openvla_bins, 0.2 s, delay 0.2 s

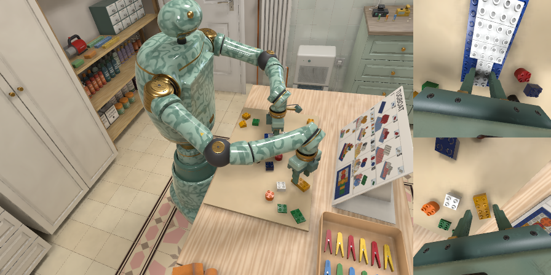R 351 146 917, 13 72 68, 84 -44 30, 47. L 310 -8 1105, 12 73 67, -15 68 -72, 30. Base. Camera 834, -13 -72 -68

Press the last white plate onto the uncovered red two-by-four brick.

128 128 128 128 128 128 110 128 128 128 128 128 128 0 128 128 128
